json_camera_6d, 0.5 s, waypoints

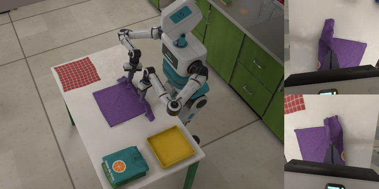R -96 -100 2242, -21 70 68, 95 -3 32, 3. L -3 32 2133, -20 71 68, -66 41 -63, 3. Base. Camera 2557, -1 -64 -77
{"right": {"position": [-0.096, -0.100, 2.242], "rotation": [-0.243, -0.711, 0.660, 0.948, -0.029, 0.317], "gripper": 0.003}, "left": {"position": [-0.003, 0.032, 2.133], "rotation": [0.723, 0.575, -0.383, -0.661, 0.413, -0.627], "gripper": 0.003}, "base": [0.000, 0.000, 0.000]}

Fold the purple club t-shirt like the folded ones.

{"right": {"position": [-0.092, -0.104, 2.241], "rotation": [-0.244, -0.707, 0.663, 0.946, -0.024, 0.323], "gripper": 0.000}, "left": {"position": [0.000, 0.029, 2.131], "rotation": [0.723, 0.576, -0.382, -0.659, 0.407, -0.633], "gripper": 0.000}, "base": [0.000, 0.000, 0.000]}
